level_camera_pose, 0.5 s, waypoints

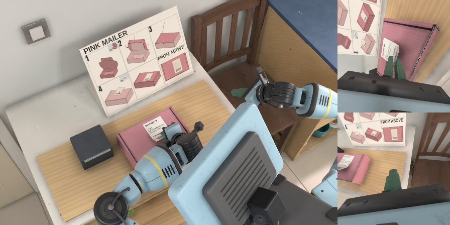R 277 1197 844, -60 64 47, 62 0 79, 0. L 20 1249 689, -38 71 59, 38 70 -61, 7. Base. Camera 1355, 2 85 53, 100 -3 0
R569799461440564547562500579000 L505812422462571559538570439007 B500500500

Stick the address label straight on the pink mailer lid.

R552802455425562522529501596000 L506811420462571559537570439025
